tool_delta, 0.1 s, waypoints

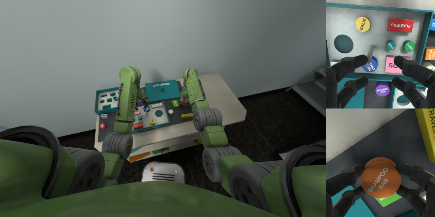R 165 704 510, 0 100 0, -28 0 -96, 45, tips 18 -30 146, 18 30 146, -18 30 146, -18 -31 146. L -149 595 388, 0 100 0, -96 0 -28, 37, tips 18 26 147, 18 -27 147, -18 -27 146, -18 26 146. Base. Camera 788, 0 85 52, 100 0 0

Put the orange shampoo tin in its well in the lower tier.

R434557478500500476486t500512497i500484496m500484496r500516496 L430562524500499451499t500499500i500501500m500500500r500500500 B500500499
